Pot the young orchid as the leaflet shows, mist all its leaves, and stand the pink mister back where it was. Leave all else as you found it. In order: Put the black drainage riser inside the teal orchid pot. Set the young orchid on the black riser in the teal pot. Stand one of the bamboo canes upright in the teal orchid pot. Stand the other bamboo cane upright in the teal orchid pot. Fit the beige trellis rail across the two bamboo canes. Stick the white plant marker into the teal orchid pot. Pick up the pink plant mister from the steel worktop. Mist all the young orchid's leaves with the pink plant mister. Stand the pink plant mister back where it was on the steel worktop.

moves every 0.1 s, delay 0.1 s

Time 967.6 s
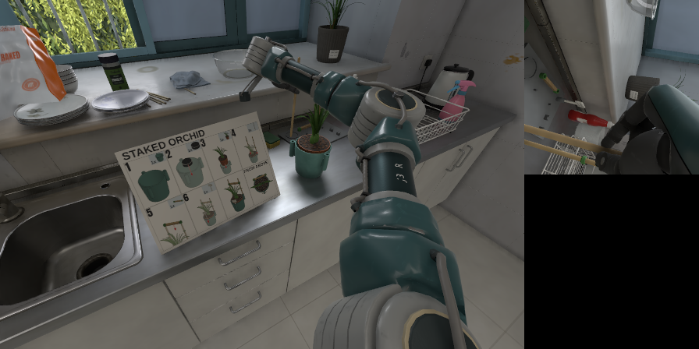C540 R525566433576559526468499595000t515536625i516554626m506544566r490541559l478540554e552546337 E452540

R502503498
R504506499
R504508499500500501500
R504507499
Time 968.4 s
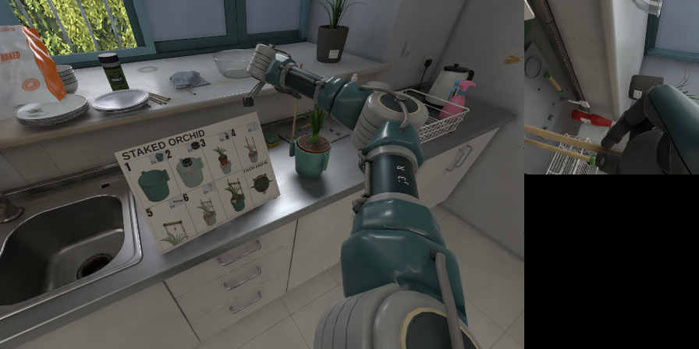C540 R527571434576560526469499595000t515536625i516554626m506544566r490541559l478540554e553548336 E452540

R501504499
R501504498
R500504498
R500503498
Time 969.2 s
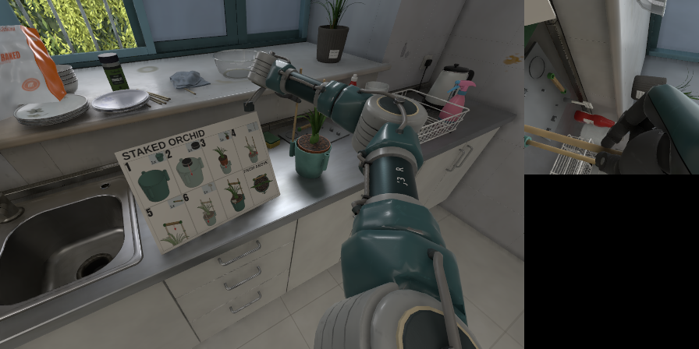C540 R528574434576560526468499595000t515536625i516554626m506544566r490541559l478540554e554549336 E452540

R500501498
R500505498
R500509498
R499512498
R499514498e499500500
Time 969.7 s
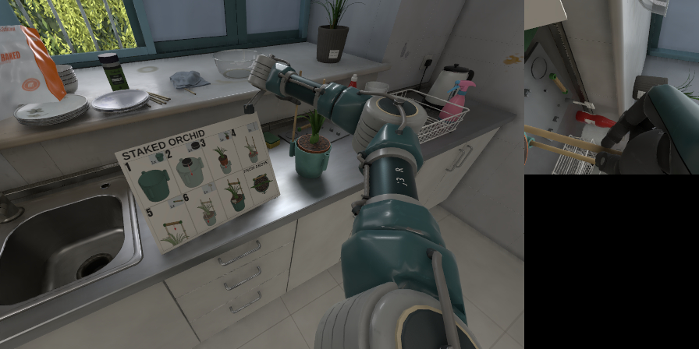C540 R528577434576560526469499595000t515536625i516554626m506544566r490541559l478540554e554550336 E452540

R500516498
R501514498
R501513498
R500510498
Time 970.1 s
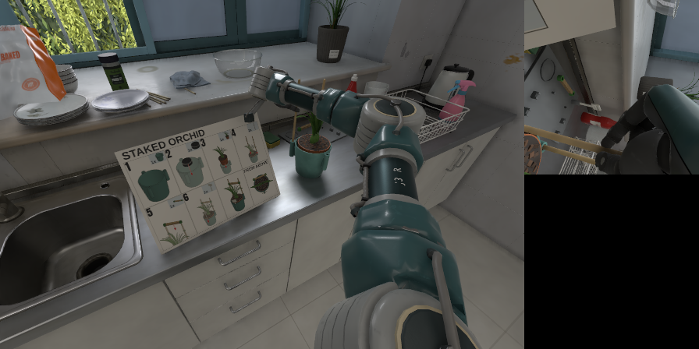C540 R528583434576560526468499595000t515536625i516554626m506544566r490541559l478540554e554550336 E452540

R500508498
R500505498
R500502498
R500501498
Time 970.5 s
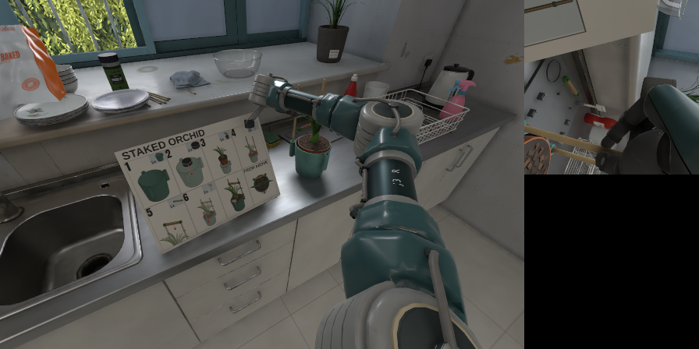C540 R528587434576560526468499595000t515536625i516554626m506544566r490541559l478540554e554552336 E452540

hold
hold
Rt501504499i500496499
Rt501500500i500499500
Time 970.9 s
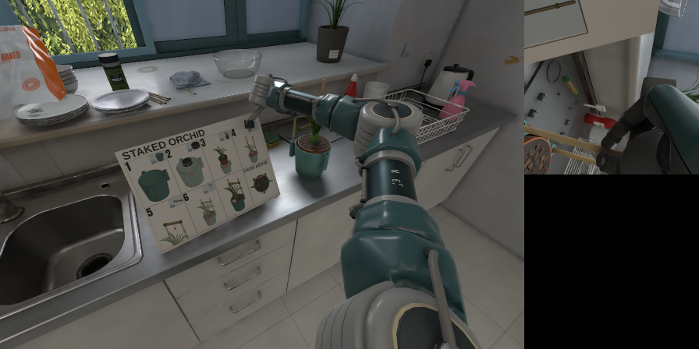C540 R527587434576560526468499595000t514536625i516555626m506544566r490541559l478540554e554552337 E452540

Rt500499500i500501500
Rt500498500i500501500
Rt500498500i500502500
Rt500497500i499503500
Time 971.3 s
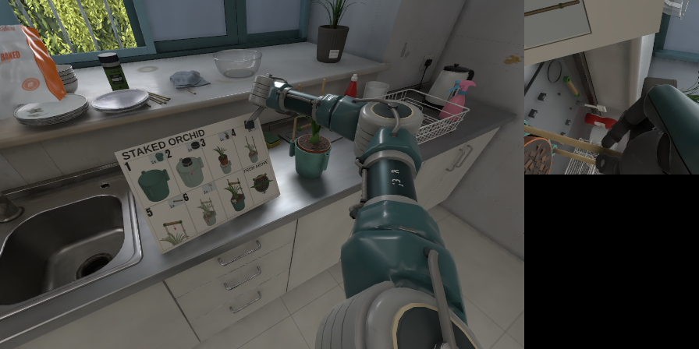C540 R527588434576560526468499595001t514534625i516556626m506544566r490541559l478540554e554552336 E452540

Rt501493500i499509499m500500502r500500502l500500502
Ri499510499m500500505r500500503l500500503
Rm500500505r500500504l500500503
Rm500500505
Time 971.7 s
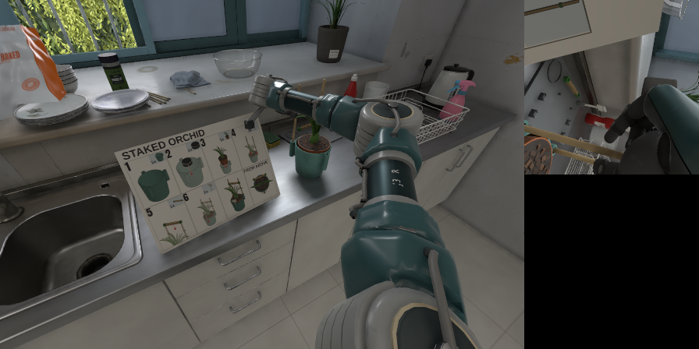C540 R528587434576560526468499595011t515528625i515565625m507544570r490541561l478540556e554552336 E452540

Ri500501500r500500502l500500502
Rr500500502
R499498498m500500501
R497496497
R494493496r500499501l501499501
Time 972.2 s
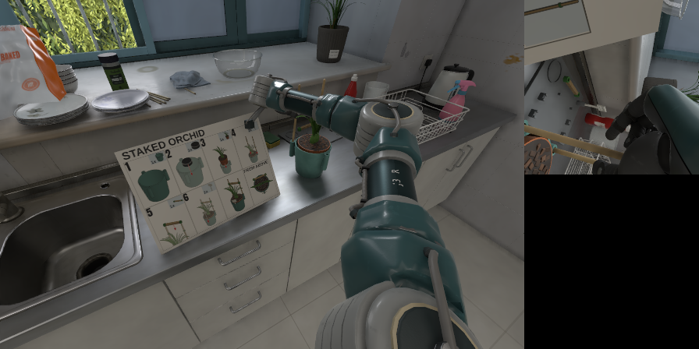C540 R527587434576560526468499595013t515527625i515567625m507544573r490541564l478540558e554552336 E452540

R491489495
R488484494r500499501
R487477494
R487473494
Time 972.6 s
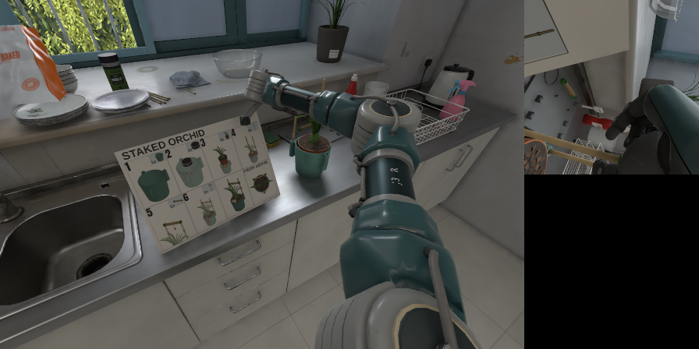C540 R524583433576560526468499595013t515527625i515567625m507544574r490540566l479539559e552550337 E452540

R489471494
R491474495
R494481496
R497489497
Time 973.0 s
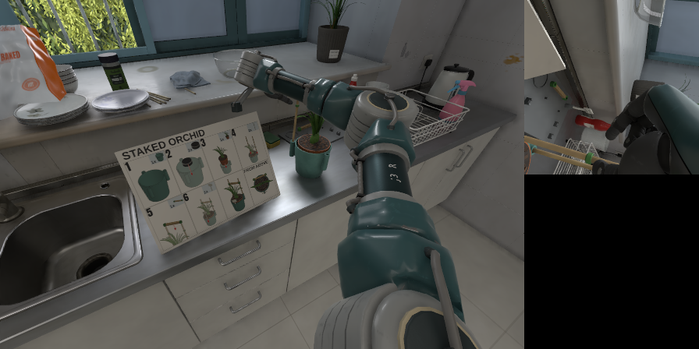C540 R519572431576560526468499595013t515527625i515567625m507544574r490540566l479539559e549547338 E452540

hold
hold
hold
hold
R495498497499499501500
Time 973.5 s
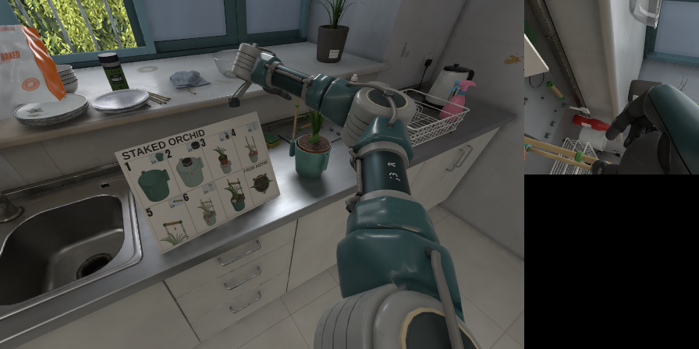C540 R518569431576560526468499595013t515527625i515567625m507544574r490540566l479539559e549547338 E452540

R490496495498499502500
R482494492497499504500
R474493490496498506500e486492503
R465491488495497508500e482490503
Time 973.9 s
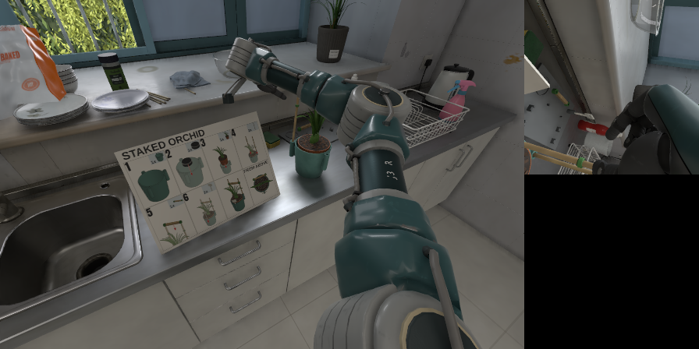C540 R512568429572564525467501594013t515527625i515567625m507544574r490540566l479539559e547546338 E452540

R458489485494497510500
R455489484493497511500
R454490484493496511500
R455490484493496511500
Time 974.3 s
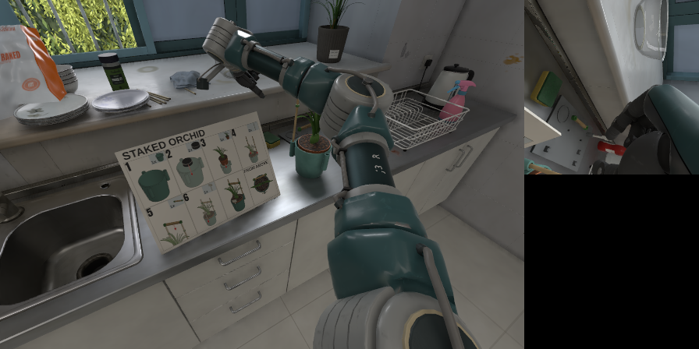C540 R492564423559578521461505592013t515527625i515567625m507544574r490540566l479539559e536541340 E452540

R455489484493497512500
R455489485493497512500e471491500
R456489485493496511500e471491499
R462490487494497509500e474493498
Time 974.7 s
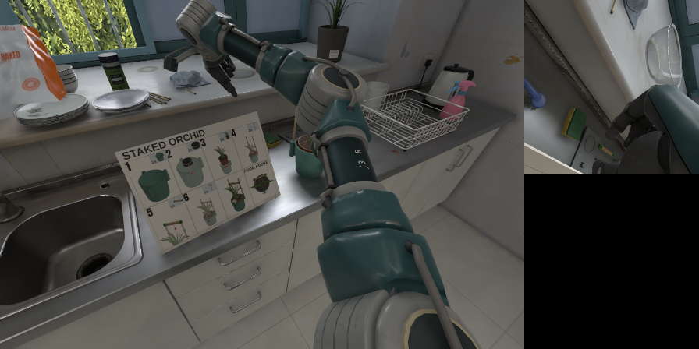C540 R474561418546587515456507590013t515527625i515567625m507544574r490540566l479539559e527538340 E452540

R469493489495498507500
R479495491497498506500
R486497494498499504500
R494497496
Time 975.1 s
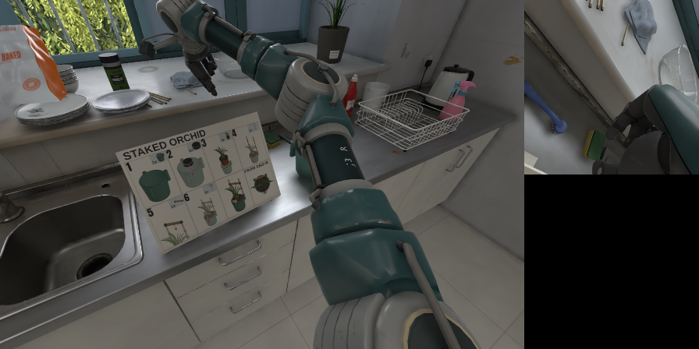C540 R462559414537592511452509588013t515527625i515567625m507544574r490540566l479539559e519536339 E452540

hold
hold
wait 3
R501500498
hold
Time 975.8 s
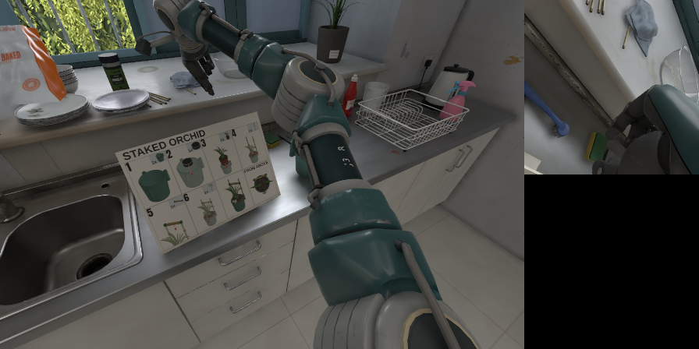C540 R461559413536593510452509588013t515527625i515567625m507544574r490540566l479539559e517536339 E452540

hold
hold
hold
B500498500
B499495500
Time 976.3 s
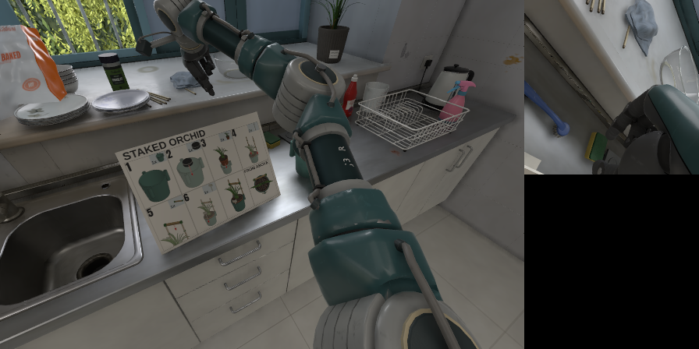C540 R461559414536593510453509588013t515527625i515567625m507544574r490540566l479539559e518536339 E452540

B499491500
B498487500
B498483499
B497480500
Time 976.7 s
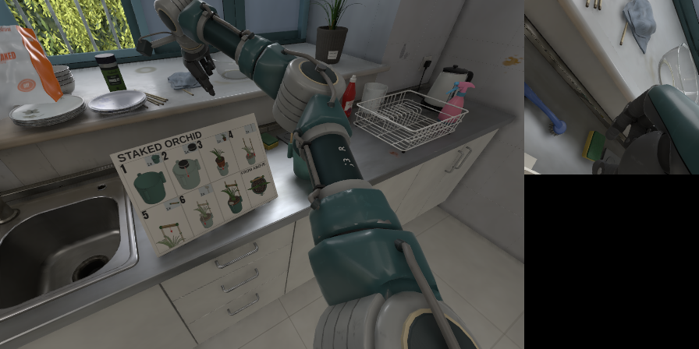C540 R461559414536593510452509588013t515527625i515567625m507544574r490540566l479539559e518536339 E452540

B497476500
B497473500
B496470499
B496468499
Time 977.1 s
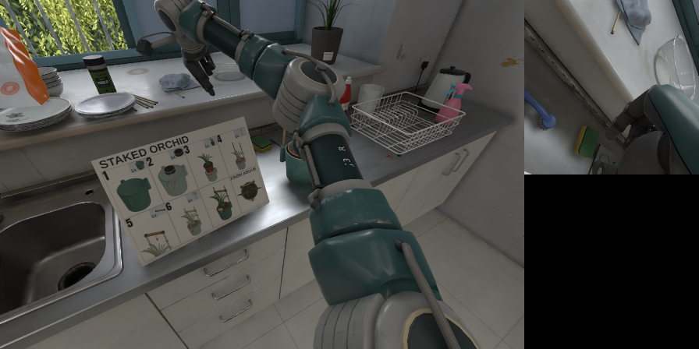C540 R461559414536593510453509588013t515527625i515567625m507544574r490540566l479539559e517536338 E452540

B495465500
B495462500
B494459500
B494456499
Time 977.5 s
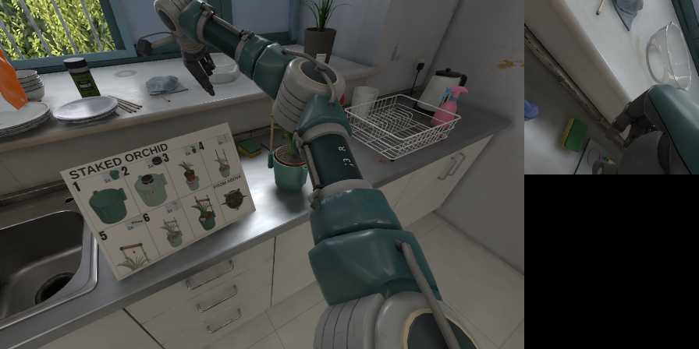C540 R461559414536593510453509588013t515527625i515567625m507544574r490540566l479539559e516536338 E452540

B494454499
B494453499
B494451500
B493449500
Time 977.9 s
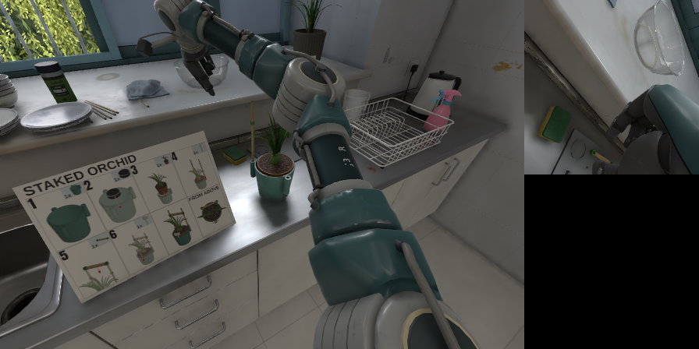C540 R461559414536593510453509588013t515527625i515567625m507544574r490540566l479539559e516536337 E452540

B493448500
B493448499
B493447499
B493446499
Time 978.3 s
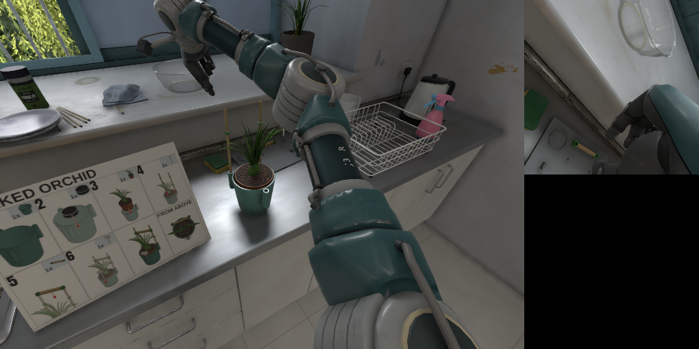C540 R461559414536593510453509588013t515527625i515567625m507544574r490540566l479539559e518536339 E452540

B493446499
B493446499
B493446500
B493447500
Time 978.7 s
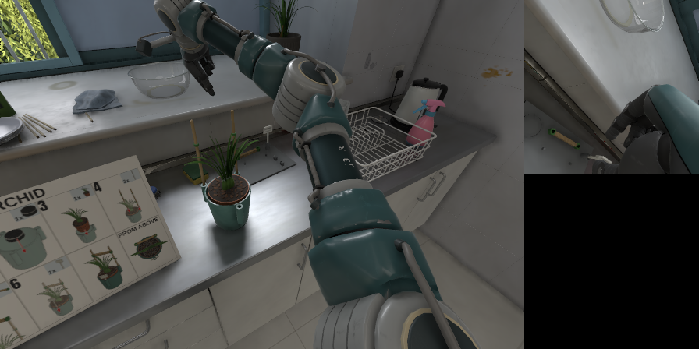C540 R461559414536593510453509588013t515527625i515567625m507544574r490540566l479539559e515536337 E452540

B493448500
B493449500
B493449499
B493451499
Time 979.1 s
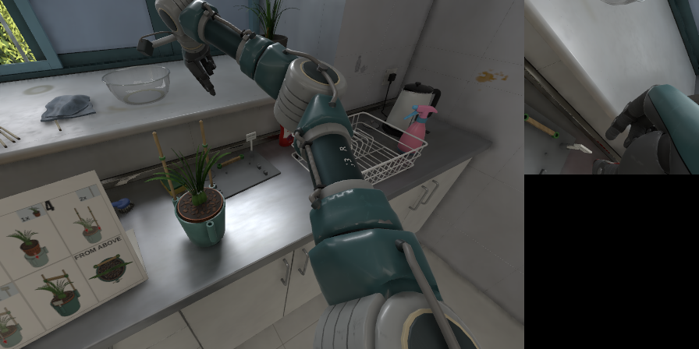C540 R461559414536593510453509588013t515527625i515567625m507544574r490540566l479539559e516536337 E452540

R495501499500499500500 B493453498
B494456499
B495458500
B495460500
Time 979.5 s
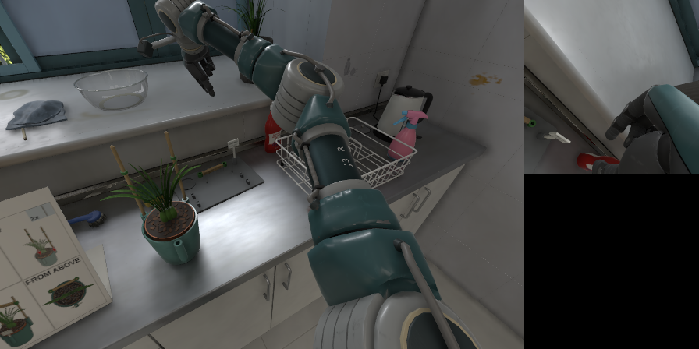C541 R461560414536593510452509587013t515527625i515567625m507544574r490540566l479539559e517536338 E452540

B495463500
B496466500
B496469500
B496471500
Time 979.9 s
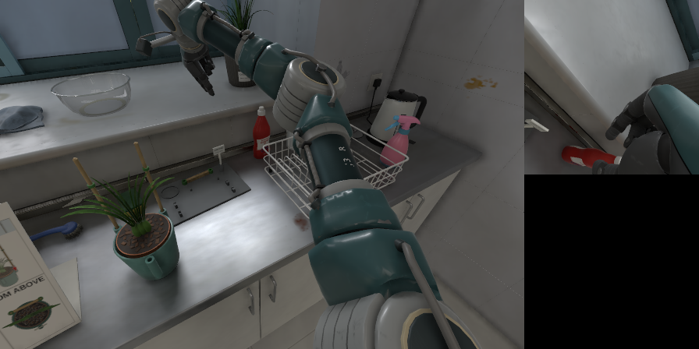C540 R461559413536593510452509587013t515527625i515567625m507544574r490540566l479539559e516536338 E452540

B496474500
B497478499
B498482499
B498486500
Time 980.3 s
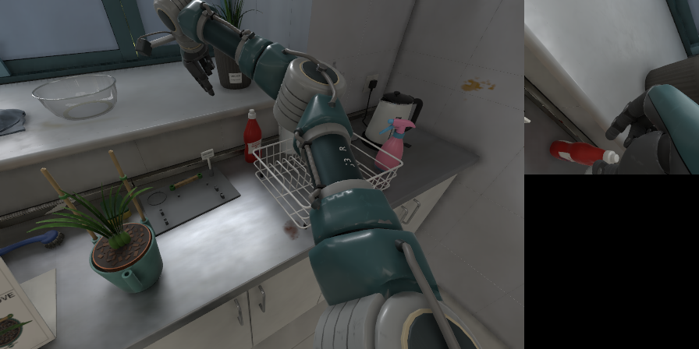C540 R461559413536593510452509587013t515527625i515567625m507544574r490540566l479539559e518536339 E452540

B499489500
B499492500
hold
hold
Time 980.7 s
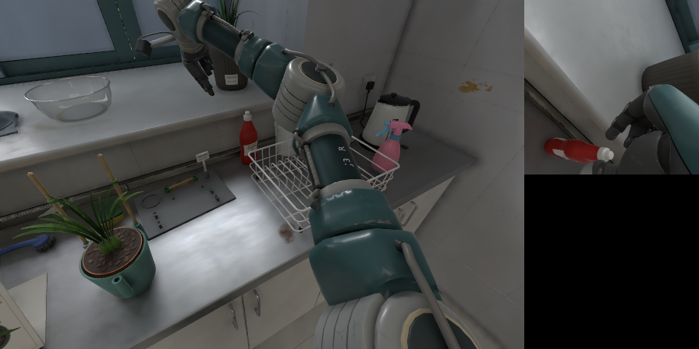C540 R461559413536593510452509587013t515527625i515567625m507544574r490540566l479539559e517536339 E452540

hold
hold
hold
hold
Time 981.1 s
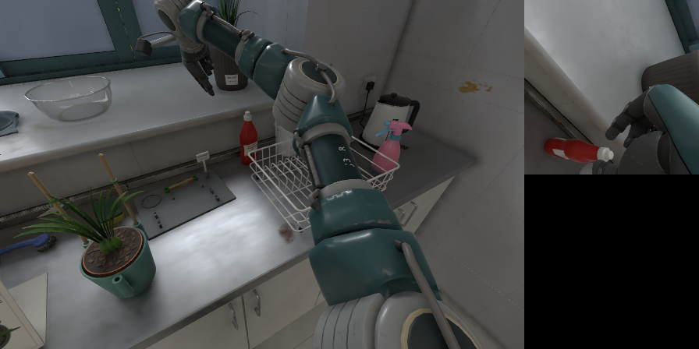C540 R461559413536593510452509587013t515527625i515567625m507544574r490540566l479539559e518536339 E452540

Rt500499500i500502501m499500502
Rt500490501i500513502m499500513
Rt500476501i502525502m498516537
Rt500466499i506532499m498540547
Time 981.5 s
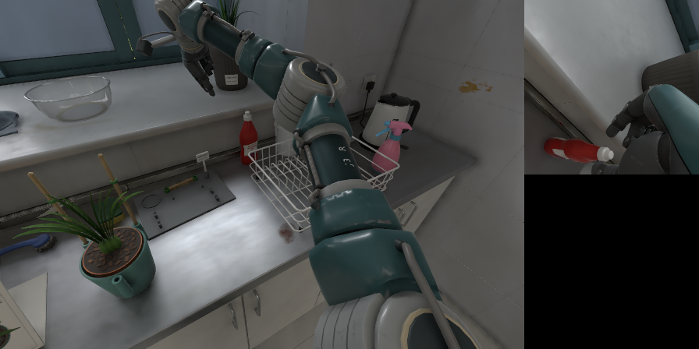C540 R461559414536593510452509587022t515522625i515575627m506543582r490540566l479539559e518536339 E452540

Rt500471497i506524497m499555535
Ri506514497m502548515
Rt500493498m502528502
Ri502503499
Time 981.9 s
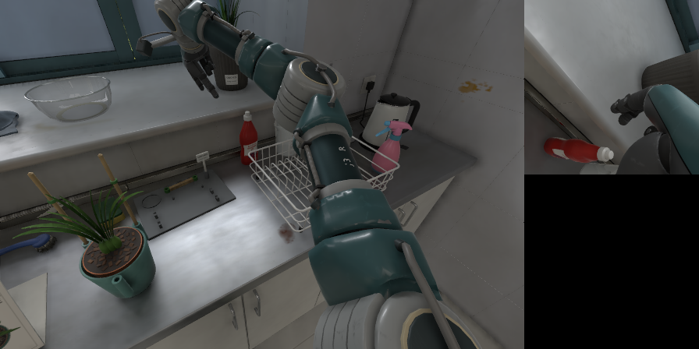C540 R461559414536593510452509587096t515489623i523604625m506603626r490540566l479539559e518536339 E452540

hold
hold
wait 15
R497504497t500509502i500495501m500495500
R493511496500500501500t500515502i500490501m500490500
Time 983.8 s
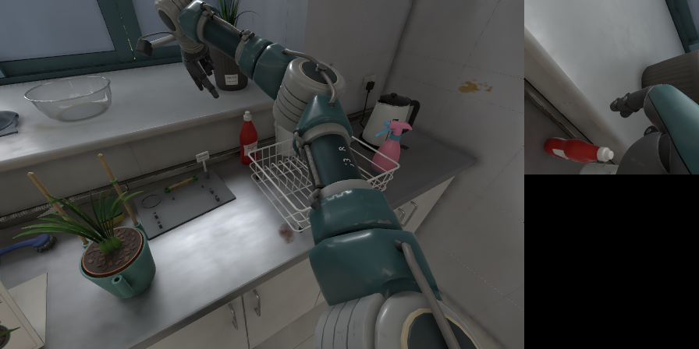C540 R461559414536593510452509587096t515488623i523604625m506606625r490540566l479539559e518536339 E452540

R488520494499499502500t500516501i500489500m500488500
R484528493499499503500t500511500m500488500
R479537492499498504500t500509499i501493499m500488500
R474543490498498505500t500511500i501489500m500488500
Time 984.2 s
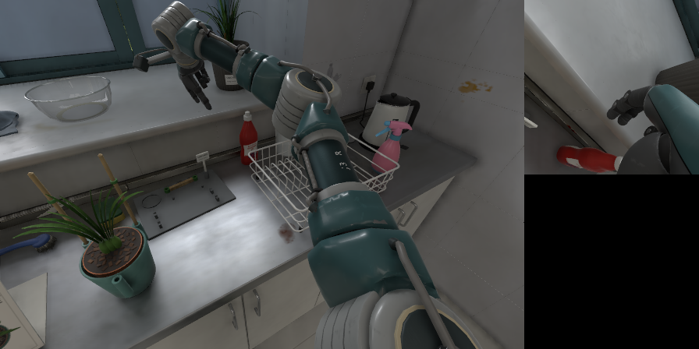C540 R453572411532594510450508586069t515507625i523591625m506590625r490540566l479539559e517542340 E452540

R472545489497498506500t500513500i500488500m500488500
R472544489497498506500t500511500i500488500m500488500e491518501
R472544489497498507500t500509500i500488500m500488500
R472544489496497507500t500498500i500498500m500499500
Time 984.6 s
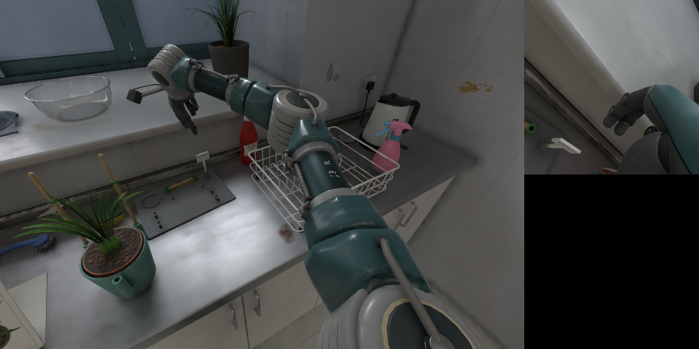C540 R441591407523597506447507584040t515520624i524575626m506575625r490540566l479539559e514551341 E452540

R472544489495497507500t500504499i500498499m500498499r500500499l500500499
R471544490495497507500t500501500i500497500m500497500r500500501l500500501
R471544491495497507500t500504500
R473543492495498507500t500503500i500496500m500496500r500500501
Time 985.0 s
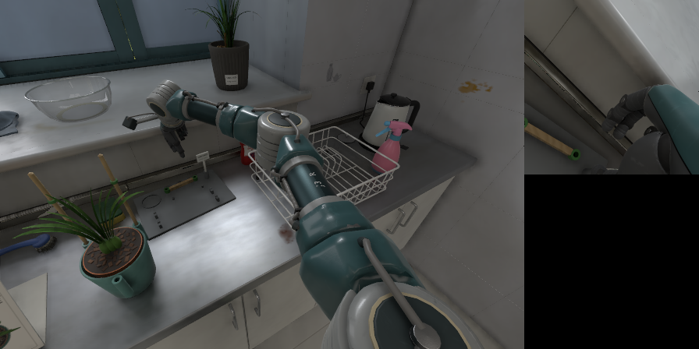C540 R430608404515599500443508582035t515522624i524572625m506572625r490540566l478539559e509558340 E452540

R476538494496498506500i500499500m500499500l501500500
R480532495497498505500t500506499i500498499m500497499r500500497l501500498e477516492
R486523496497499504500t500499500i499500500m501500500r500500499l501500500e480510493
R491514496t500503500i500498500m500498500r500500499l500500499
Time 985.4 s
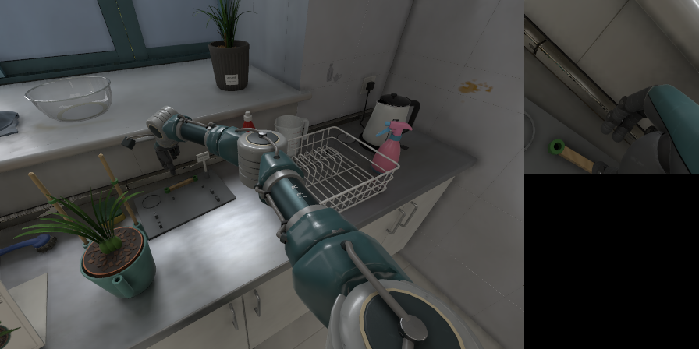C540 R419624402507600494440509579027t515526624i524569625m506569625r490540565l479539559e500567338 E452540

R496506497500500501500t500499501i500500501m500500501r500500501l500500501
Rt500502500m500499500
Rt500499500
Ri500499500
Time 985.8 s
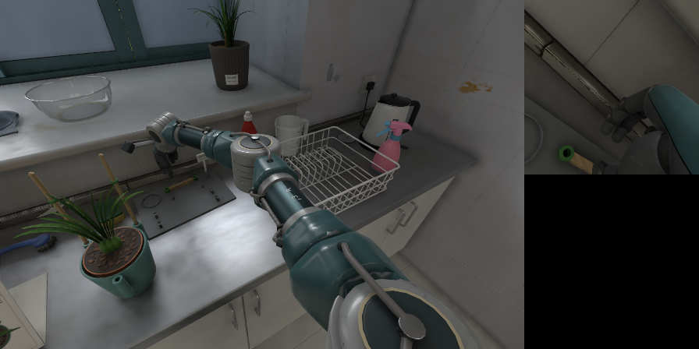C540 R418627402506600493440509579027t515527624i524569626m506568625r490540566l479539560e497568336 E452540

hold
hold
hold
R500498497
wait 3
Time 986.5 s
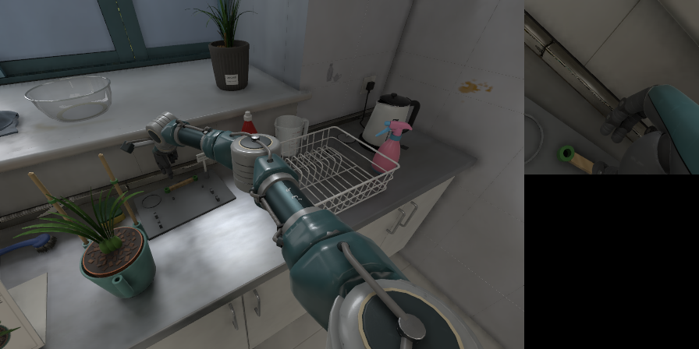C540 R418627402506600493440509579027t515526624i524568626m506568625r490540566l479539560e497568336 E452540

R502503498
R503507497
R505513497500499501500
R506517497
R507520497
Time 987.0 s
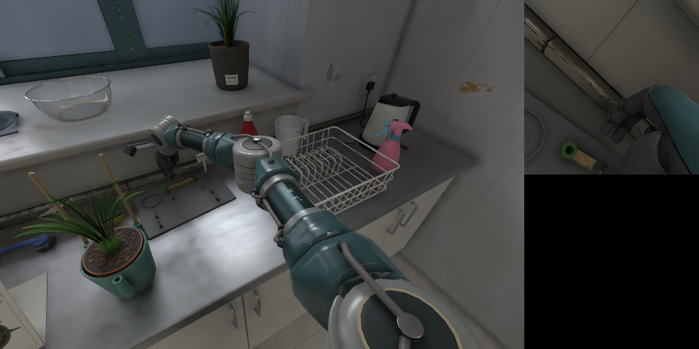C540 R419630401505600493439509579027t515526624i524568626m506568625r490540566l479539560e498570337 E452540

R505519497
R503515497
R502511497
R501507498
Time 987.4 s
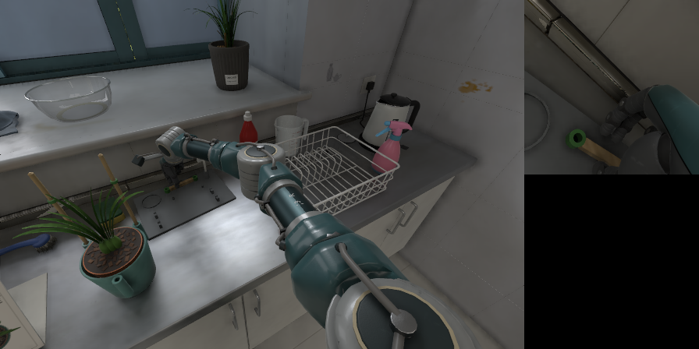C540 R421638401505600493439509579027t515525624i524568626m506568625r490540566l479539560e500574336 E452540

R501503498
R501501498
Ri500501500
hold
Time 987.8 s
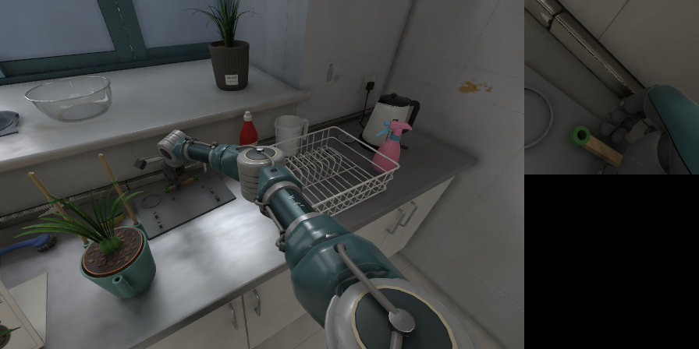C540 R421640401505600493439508579027t515525624i524568626m506568625r490540566l479539560e499575336 E452540

hold
Rt500504500i500495500m500495500
hold
Rt500504500i500495500m500495500
Rt500504500i500493499m500495500
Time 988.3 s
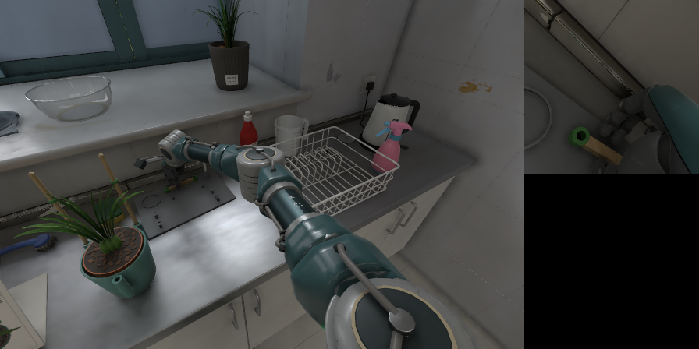C540 R421640401504600494439508579021t515529624i524565626m506564625r490540566l479539560e499575336 E452540

Rm500495500
R501501497t500504500i500494500m500495500
Rt500504500i500495500m500495500
Rt500504500i500495500m500495500
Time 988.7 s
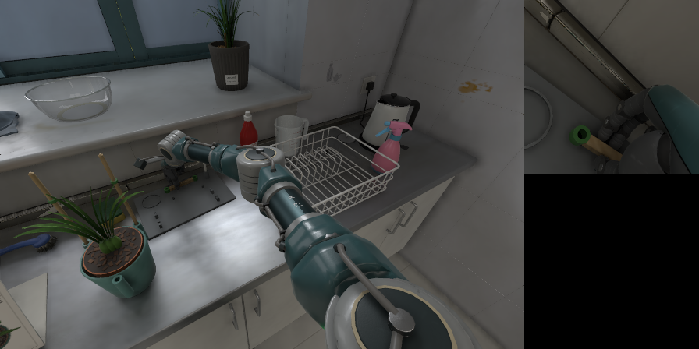C540 R421640401505600493439508579012t515532624i524560625m506559625r490540566l479539560e499575336 E452540

Rt500499500i499493500m500500499
Ri499493500
Rt500505499i499497499m500497499
Rt501513497i499496497m500494499r500500498l500500498
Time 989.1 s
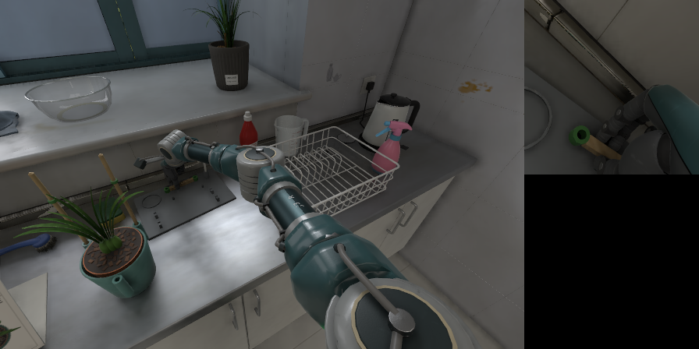C540 R421640402504600494439508579011t515531625i524557627m506557625r490540566l479539560e499575336 E452540

Rt501518495i498494496m499492497r500500497
Ri498493497l501500497
Rr500500497
Rm500493497r500500497l501501497
